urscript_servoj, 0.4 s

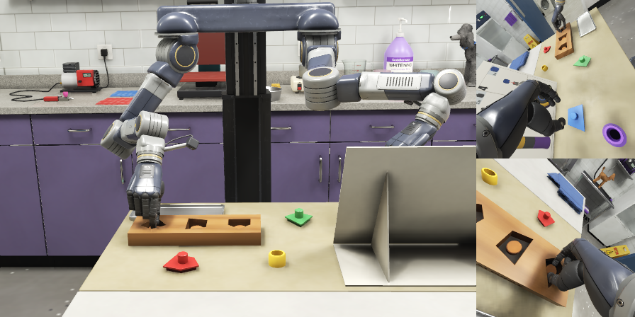R joints 60 40 -75 97 22 -72 28, 533 -248 837, 0 0 -100, 100 -7 0, 7, tips 15 31 124, 15 63 125, 6 44 69, -10 41 62, -21 39 56. L joints -4 77 82 65 -44 -114 -122, 535 324 927, 0 0 -100, -35 94 0, 33, tips 15 -23 124, 24 -71 125, 6 -71 125, -10 -40 66, -21 -39 60. Torso joints 566. Base. Camera 1757 -86 1324, -96 3 -27, 3 100 -2
servoj([1.0390, 0.6895, -1.3119, 1.6971, 0.3881, -1.2526, 0.4917]) # right
rq_move(237) # right
set_thumb([0.015, 0.031, 0.124]) # right
set_index([0.015, 0.063, 0.125]) # right
set_middle([0.006, 0.044, 0.069]) # right
set_ring([-0.010, 0.041, 0.062]) # right
set_little([-0.021, 0.039, 0.056]) # right
servoj([-0.0735, 1.3523, 1.4228, 1.1308, -0.7681, -1.9928, -2.1253]) # left
rq_move(166) # left
set_thumb([0.015, -0.023, 0.124]) # left
set_index([0.024, -0.071, 0.125]) # left
set_middle([0.006, -0.071, 0.125]) # left
set_ring([-0.010, -0.040, 0.066]) # left
set_little([-0.021, -0.039, 0.060]) # left
set_torso([0.566])
set_base([0.000, 0.000, 0.0000])

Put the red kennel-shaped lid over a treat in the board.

servoj([1.0342, 0.6939, -1.3076, 1.6954, 0.3913, -1.2547, 0.4925]) # right
rq_move(226) # right
set_thumb([0.015, 0.028, 0.125]) # right
set_index([0.015, 0.065, 0.126]) # right
set_middle([0.006, 0.043, 0.074]) # right
set_ring([-0.010, 0.040, 0.066]) # right
set_little([-0.021, 0.039, 0.060]) # right
rq_move(165) # left
set_thumb([0.015, -0.022, 0.124]) # left
set_index([0.024, -0.072, 0.125]) # left
set_little([-0.021, -0.039, 0.059]) # left
set_base([0.000, 0.000, 0.0002])
